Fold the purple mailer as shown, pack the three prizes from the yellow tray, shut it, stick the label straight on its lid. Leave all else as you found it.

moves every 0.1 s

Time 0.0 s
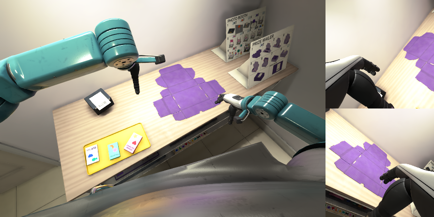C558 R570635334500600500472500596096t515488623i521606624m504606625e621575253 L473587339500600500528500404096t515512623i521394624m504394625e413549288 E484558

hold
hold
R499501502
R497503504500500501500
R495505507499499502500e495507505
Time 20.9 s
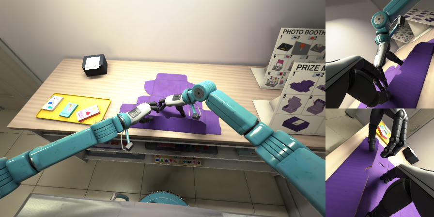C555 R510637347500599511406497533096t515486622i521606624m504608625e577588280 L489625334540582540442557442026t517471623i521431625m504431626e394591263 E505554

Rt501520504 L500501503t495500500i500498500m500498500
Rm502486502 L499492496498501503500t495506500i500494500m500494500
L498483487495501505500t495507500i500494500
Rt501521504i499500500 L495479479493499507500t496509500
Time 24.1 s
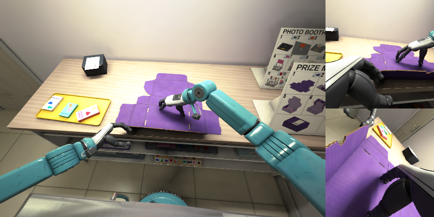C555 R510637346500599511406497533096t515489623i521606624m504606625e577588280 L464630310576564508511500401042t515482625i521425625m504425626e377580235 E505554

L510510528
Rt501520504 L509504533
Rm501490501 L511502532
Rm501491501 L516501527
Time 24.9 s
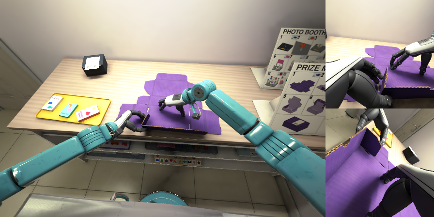C555 R510637346501599510406497533096t515488623i521606624m504606625e577588280 L479632326576564508511500401043t515482625i521424626m504425626e389591252 E505554

Li501499500
Rt502519504m501491502
hold
Lt500497500m500503500
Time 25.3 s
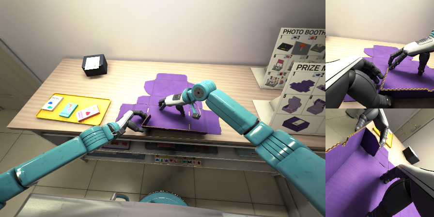C555 R510637346501599510406497533096t515488623i521606624m504606625e577588280 L480632326576564509511501401043t515482625i522423625m504425626e391593252 E505554

L502501501500502500500t500491500i499500500m500509500
L503501501500504500500t500497500i499501500m500503500
Rt502518504m501492503 L504501501500505500500t501487497i499510498m500502498
L504502501499505500500t503475492i500520496m500505497
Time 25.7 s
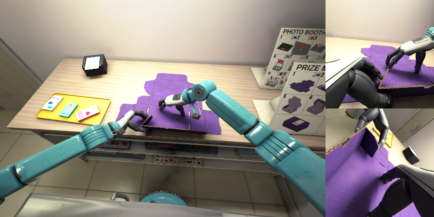C555 R510637346500599510406497533096t515488623i521606624m504606625e577588280 L481632326576564504505501400032t514475624i521428625m504430624e390591254 E505554

L504501501499505500500t505465486i500525493m500509496
L504501502500505500500t504470488m500508497
L503500502500504499500t504475490i499515495m500510498
L503499502500504499500t503481492i499514495m500508499
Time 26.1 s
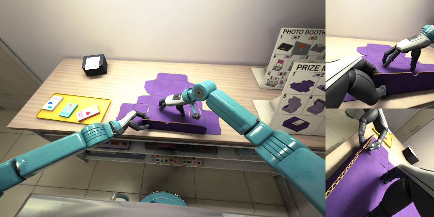C555 R511637347500599511406497533096t515489623i521606624m503606626e577588280 L482632325577564500499500400002t515458619i521441622m504440621e389589257 E505554

Rt501517503m502492501 Lt503480491i499516494m500507499
Lt503482492m500506499
Rt501517504 Lt503487495i500510497m500503500
Rm503493501 Lt502493498i501505499m500501500
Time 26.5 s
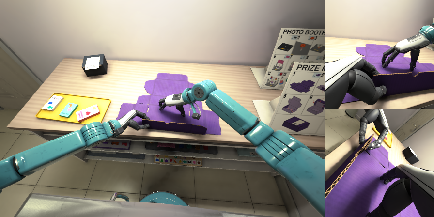C555 R511637347501599511406497533096t515488623i521606624m503606625e577588280 L482632325577564498497500400001t515459620i520442623m504443622e388588259 E505554

Lt501497500i500502500m500499500
Rt502516504 Lt500499500i500501500m500500499
L503500502t500499499i499500499
Rm503493502 L501501502500499500500t500500499i500499499m500499500
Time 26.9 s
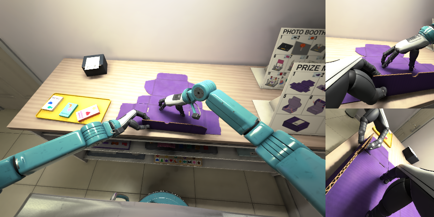C555 R510637347501599511406497533096t515489623i521606624m504606625e577588280 L482632325577564498497500400004t514461621i520441623m504443622e388588259 E505554

Rt501515503 L499501503500497500500t501500499i500498499m500498500
Rt501514503 L497500503500496500500t501501499i500498500m500497500
Rm503493502 L494498504500496500500t501506500i500493501m500493501
Rt501514503 L490490506500495501500t501516501i500483502m500487502
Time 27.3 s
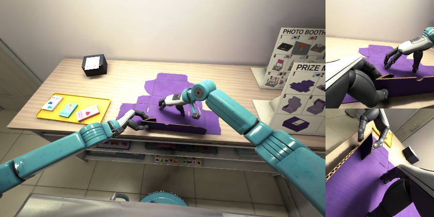C555 R510637347501599510406497533096t515488623i521606624m504606625e577588280 L480631326577564503503501400017t514468622i520435623m504437623e388589256 E505554

L487480508499493502500t501518502i501480502m500487503
Rt501514503 L485474508499496505500t501517502i501487501m500491502
L485473508499501507500t501512501i501498500m500495501
Rm503494501 L487476509500507510500t501507501i500504500
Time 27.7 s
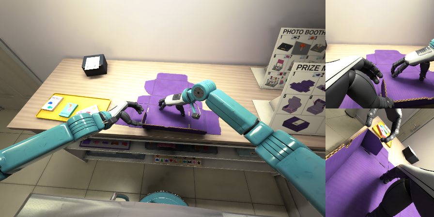C555 R510637347501599511406497533096t515488623i521606624m504606625e577588280 L475621329572569505507500400049t515487624i521420625m504426625e384584258 E505554

L489480509500512512500t501499501i500505501
Rt501514503 L492487509501513511500t500494500
L495494510502513510500t500493500i500502500
L497498510503512510500
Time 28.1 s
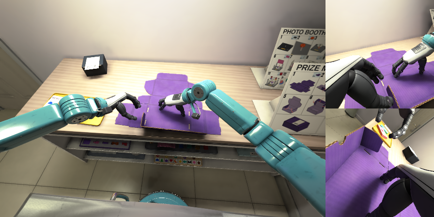C555 R510637347501599510406497533096t515488623i521606624m504606625e577588280 L471615332558581494487503401044t516484624i521425625m504425625e380573267 E505554

L498499511505512509500
Rt501514503 L499499512506513508500
Rm502495502 L500500512507513508500
Rt500513503 L500500512509513507500
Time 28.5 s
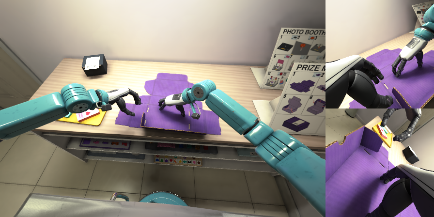C555 R510637347501599510406497533096t515488623i521606624m504606625e577588280 L470615336548587492470508405043t516482624i521425625m504425625e381569273 E505554

Rt500512503 L501500512510512506500
Rt500511503 L501500509506508503500
L500501504502503501500
L500501502
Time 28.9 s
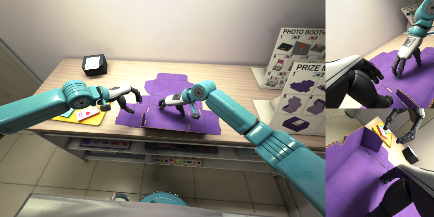C555 R510637347500599511406497533096t515488623i521606624m504605625e577588280 L470615339542591495458515410043t516482624i521425625m504425625e382568275 E505554

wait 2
Rm503496501
hold
L500502501
hold
Rm503497502
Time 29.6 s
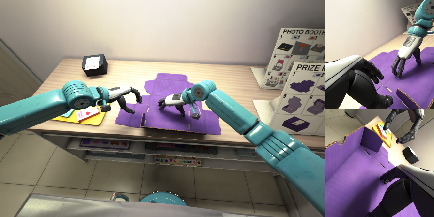C555 R510637347501599511406497533096t515488623i521606624m504606625e577588280 L470615339542590496458515410043t516482624i521425625m504425625e382568275 E505554

L500501501
hold
Li500498500
Rm503497501 Lt499506501i499491502m500509497
Lt499517501i497481501m501524480
Lt499525499i495478499m502530459
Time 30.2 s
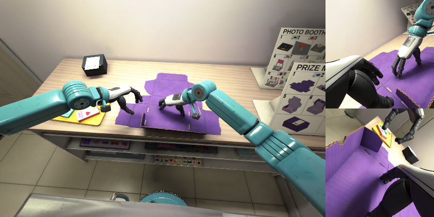C555 R510637347500599511406497534096t515488623i521606624m504606626e577588280 L470615339542590496458515410048t515489625i520415627m504436619e382568275 E505554

Rm503498501 Lt500523498i495479497m502521459
Lm501507475
Lm501502491
Lm500500495
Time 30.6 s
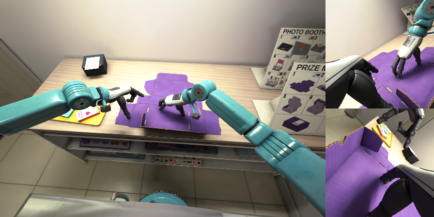C555 R510637347501599511406497534096t515488623i521606624m504606625e577588280 L470615339542590496458515410070t515511623i515395624m506457579e382568275 E505554

Lt500501500m500500495
L500503505502503501500t500491501i500505501
L500508512505510504500t500489501i500511501
L500512517507515505500t500487501i500513501
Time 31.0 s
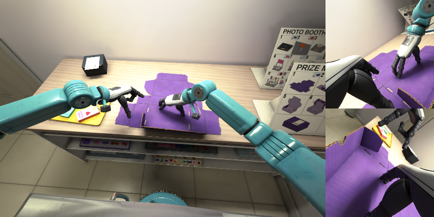C555 R510637347501599511406497534096t515488623i521606624m504606625e577588280 L470616341540592496452517414062t515506624i515401626m506457574e383568277 E505554

Rt501510502m503498501 L500512519509516505500t500491501i500509499
L500512519509516506500i500509490
L500512519509516506500i500511483
L500512519509516505500t500500497i501510484
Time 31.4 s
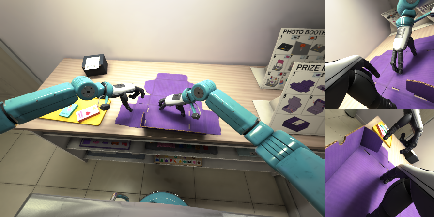C555 R510637347501599511406497534096t515488623i521606624m504606625e577588280 L469621348532595499432522430044t515496626i515418617m506457574e387567283 E505554

Rm502499500 L500513518509516505500t500496494i501508491
L500512518509516506500t500492487i501503497
L500512517509516506500t500489483i500502499
Rt501510502 L500512518509516506500t501490487i500501500
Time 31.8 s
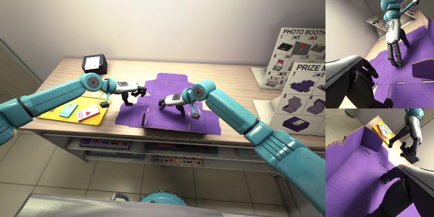C555 R510637347501599510406498534096t515488623i521606624m504606625e577588280 L469626356525597505416524451032t516487613i516425607m506457574e394570288 E505554

Rm503499501 L499514518509516506500t500497501i500504500
Rt501509502m503499502 L500513518510516506500t500493503i501510497m500500498
L500513517510516506500t500498497i500499500m500499500
Rt500508502 L499512518509516506500t500500494m500500501
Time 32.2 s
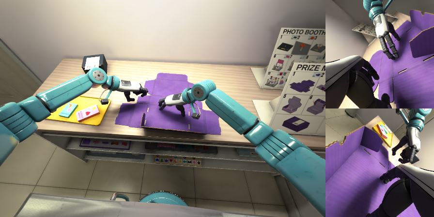C555 R510637347501599510406497533096t515488623i521606624m504607625e577588280 L469631363519597514406522476021t516480611i517431606m506457573e403574293 E505554

L499513518509515506500
Rm502499501 L500510514507512504500t500500498i500499500
Rt500508502 L500506507t501499500
Rt500508502 L500502503501502501500
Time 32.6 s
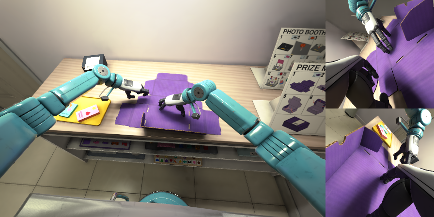C555 R510637347501599510406497533096t515488623i521606624m504606625e577588280 L468635368517597520402518494025t516481606i516426607m506457575e412574297 E505554

Rt500507501
hold
L500502502
Rt500506501 L501509503500499500500
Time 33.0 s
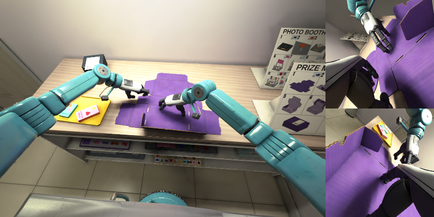C555 R511637347501599510406498533096t515488623i521606624m504607625e577588280 L468635368516597520402518494025t517481607i517426607m506457575e412574297 E505554

Rt500505501 L503515503
Rt500504500 L503516502500499501500
L502513502
L502508501
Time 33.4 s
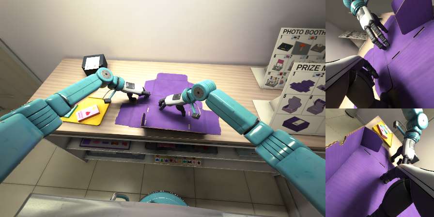C555 R511637347501599510406498533096t515488622i521606624m504607625e577588280 L469640369515597521402517493025t517481607i517426607m506457575e416576297 E505554

hold
L502503501
L504503501
L506503500
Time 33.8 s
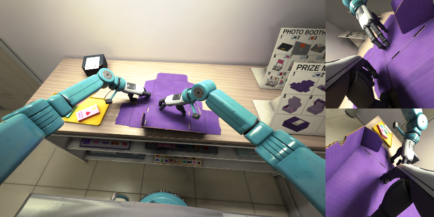C555 R511637347501599510406497533096t515487622i521606624m504607625e577588280 L470640369515597521402517493025t517481606i517426607m506457575e416576298 E505554

L506503500
L506502500e500498502
L505500500499500499500
L505498500
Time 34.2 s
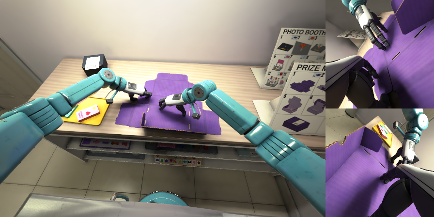C555 R511637347501599510406497533096t515487622i521606624m504606625e577588280 L471640369514597521402516493026t516482607i517426607m506457575e416575298 E505554

L505495500t501498499
L506491500t501497498
L507488500
L509487500t502496498
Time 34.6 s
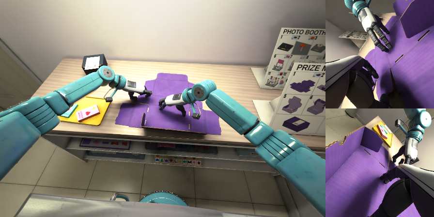C555 R511637347501599510406497533096t515487622i521606624m504606625e578588280 L472636369515597520402517493027t516483607i517426607m506457575e414574298 E505554

L509489500
L501495501t502495497
L492502502
Rm503499501 L489512502t503497498
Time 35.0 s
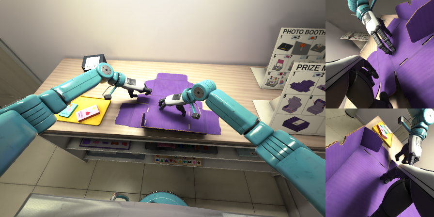C555 R510637347501599510406497533096t515487622i521606624m504606625e577588280 L471633369515597520402517493023t518479605i517426607m506457575e412573298 E505554

L491518502t500501501
L498518501t499502502
L502513501t498502502
L506508501
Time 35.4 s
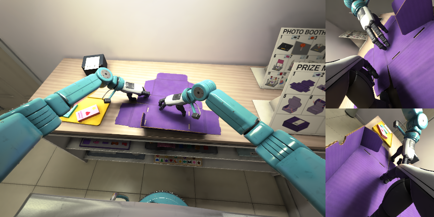C555 R510637347501599510406497533096t515487622i521606624m504607625e577588280 L469640369516597520402517493024t517480606i517426607m506457575e415576297 E505554

L509504501t499501500
L510501500
L512499499
L513495499
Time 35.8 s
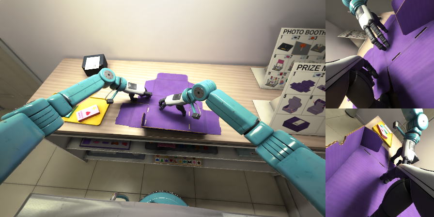C555 R511637347501599510406497534096t515487622i521606624m504606625e578588280 L472640368515597520402516492027t516483607i517426607m506457575e416576298 E505554

L515490500
L516486499t501496499
L518485499
L519486498t503495498e499492504
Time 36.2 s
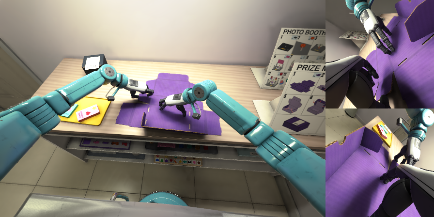C555 R511637347501599511406497534096t515487622i521606624m504605625e578588280 L475634369514597521402516492028t515484607i517426607m506457575e415574298 E505554

L521489498t503494498
Rm502501501 L513495500t503495498
L503498501t501497499
hold
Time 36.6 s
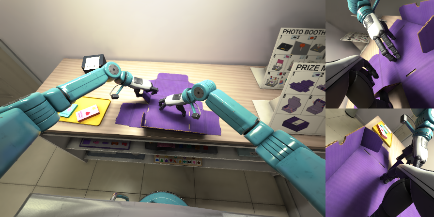C555 R511637347501599510406497533096t515487622i521606624m504606625e577588280 L480631368515597520402517493023t518479605i517426607m506457575e415572300 E505554

Lt500499500
Lt501500500
Lt500501501
hold
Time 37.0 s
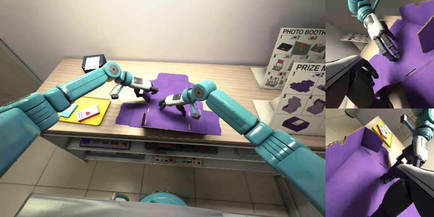C555 R511637347501599510406497533096t515487622i521606624m504606625e577588280 L480631368515597520402517493023t518479605i517426607m506457575e415572300 E505554

Rm502501501 L499501502t499501501
hold
Lt499501500
Lt499501500
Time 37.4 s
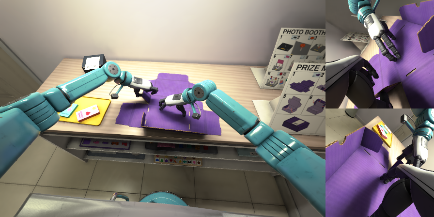C555 R511637347501599510406497533096t515487622i521606624m504606625e577588280 L480631368515597520402517493024t517480607i517426607m506457575e415572300 E505554

Rm502502501 Lt499501500
L503501501t499500500
Rt499506501 L516499500500501500500t499500500
L530497499
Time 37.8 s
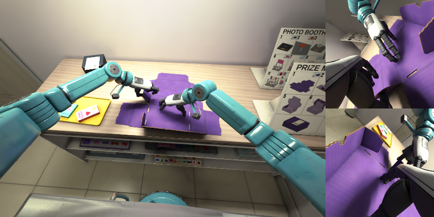C555 R511637347501599511406497533096t515487622i521606624m504606626e577588280 L482630368515597520402517493025t516481607i517426607m506457575e416572300 E505554

L536500498i500499500
L533504497500501499500
Rm503502500 L524508498500502493500t500500499
L515511499501502487500
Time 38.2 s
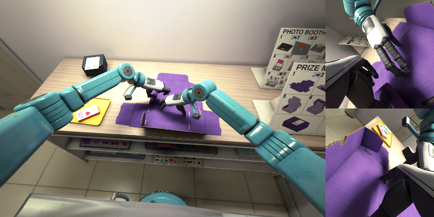C555 R511637347501599510406497533096t515487622i521606624m504606626e577588280 L496631366520596520402521495025t516481607i517425607m506457575e424574301 E505554

L506513500501503484500t501500499
L500511500501503485500
L498507501501501491500t502500500
Lt502500500
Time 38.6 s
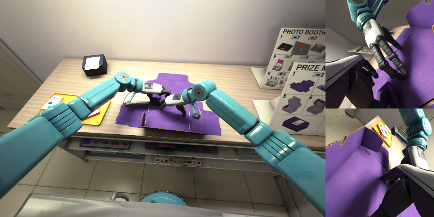C555 R511637347501599510406497534096t515487622i521606624m504606625e577588280 L498634365538590521408540499025t517481606i517425607m506457575e427581298 E505554

L500502502500500499500t503500500
Rm502502500
L500502501t502500500
Lt502500500
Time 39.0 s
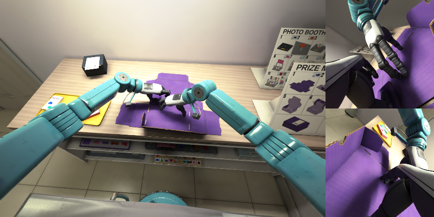C555 R511637347501599510406498534096t515487622i521606624m504606625e577588280 L498634365539590521409540499025t519481606i517425607m506457575e428581298 E505554

Rm502503501
L500502501
hold
hold
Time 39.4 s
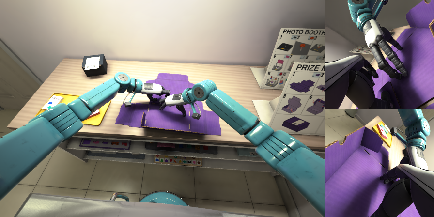C555 R511637347501599510406497534096t515487622i521606624m504606625e577588280 L498634365539590521408540499025t520481606i517425607m506457575e428581298 E505554

hold
Rm503503501 L492489503499499505500t500501501
L484476504499498511500e471480507
Rt499505501 L478471502499495512500t498500501e463474507
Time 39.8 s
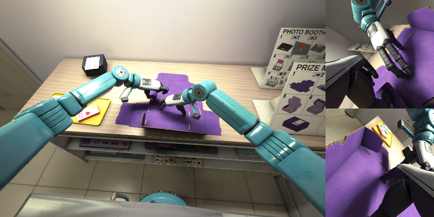C555 R511637347501599511406497534096t515487622i521606624m504606626e577588280 L493627366529593521405531497026t520481606i517425607m506457575e422577299 E505554

L476474496498493512500t497500500
L472476490497489511500t497499500
Rm502503500 L472480485497487510500t498500500
L482488489497491506500
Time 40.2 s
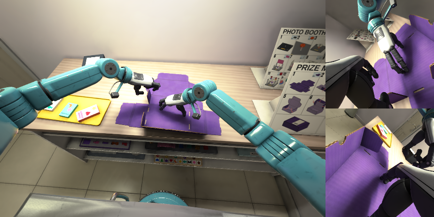C555 R511637347500599511406497534096t515487622i521606624m504606626e577588280 L482619362512597522403516483025t517481607i517425607m506457575e405566298 E505554

Lt499500500
Rt499506501
Rm503504500
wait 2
Lt500500501i500499502
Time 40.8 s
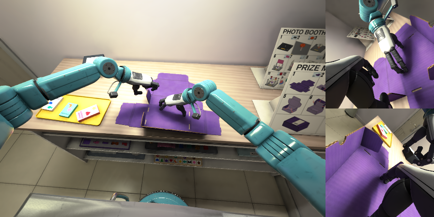C555 R511637347501599510406497534096t515487622i521606624m504606625e577588280 L481617360510597521403515480025t516481607i517425607m506457575e403564298 E505554

Lt501504508i500493511m500499511
Lt501514516i501481517m499490532
Lt499525515i502476513m498462546
Lt498525508i505482506m498441537
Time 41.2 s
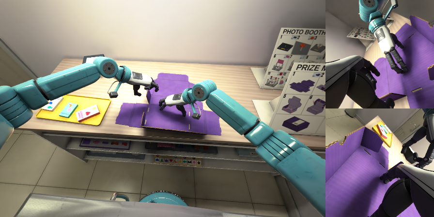C555 R511637347501599510406497534096t515487622i521606624m504606625e577588280 L481617360510597521403515480043t518490619i516410622m505453597e403564298 E505554

Lt500516502m499456519
Rm503503500 Lt499507499i503495499m500474502
Lt499503499i501497499m500488499
hold
